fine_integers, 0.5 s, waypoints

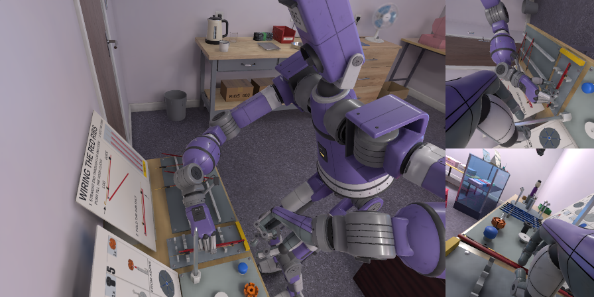R 481 179 24, -13 32 -94, 4 95 32, 0, tips 17 36 106, 19 57 108, 7 43 68, -10 42 61. L 416 309 212, 72 1 -69, -1 100 0, 5, tips 15 -33 124, 15 -61 126, 6 -44 74, -10 -40 66. Base. Camera 611 585 710, -26 -76 -60, -96 28 7
48120,17920,2447,-274,-29673,-4955,0,1723,3569,10590,1853,5658,10756,657,4340,6843,-987,4160,6062,41635,30894,21225,-110,23358,74,478,1488,-3268,12445,1537,-6115,12568,641,-4376,7425,-980,-4030,6591,0,0,0

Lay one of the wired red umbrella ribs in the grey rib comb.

48166,17805,979,602,-29733,-4987,1,1731,3682,10563,1848,5553,10709,650,4340,6883,-985,4162,6054,41638,30889,21223,-109,23358,73,493,1488,-3271,12446,1545,-6039,12567,637,-4370,7352,-977,-4035,6515,0,-2,1
